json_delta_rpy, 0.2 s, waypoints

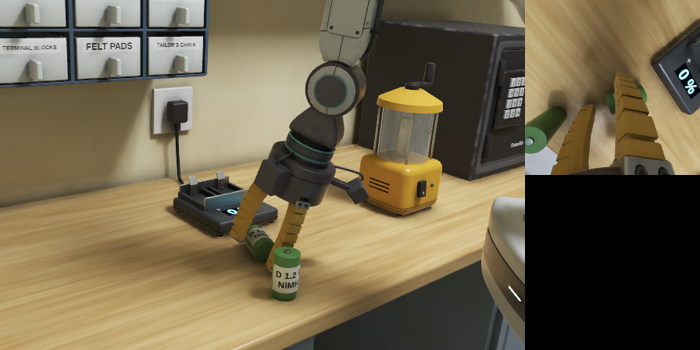R 442 -88 19, 30 -7 -95, 37 -91 19, 58. Camera 400 664 371, 6 -95 -31, -99 -9 6

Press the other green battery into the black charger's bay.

{"arm": {"position": {"x": 0.0, "y": 0.0, "z": -0.1}, "grip": 0.57}}
